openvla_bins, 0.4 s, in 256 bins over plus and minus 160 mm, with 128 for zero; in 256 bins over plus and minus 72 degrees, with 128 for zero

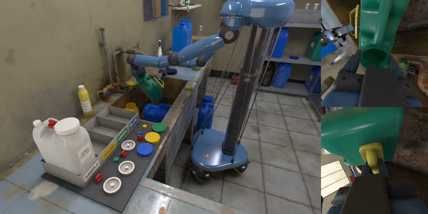R -9 -252 1664, -36 89 -29, 20 38 90, 24. L -166 -269 1504, 20 36 91, -76 64 -8, 76. Base. Camera 1039, -1 -85 -53

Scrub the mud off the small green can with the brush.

142 92 174 128 128 128 39 128 128 128 128 128 128 178 128 128 128
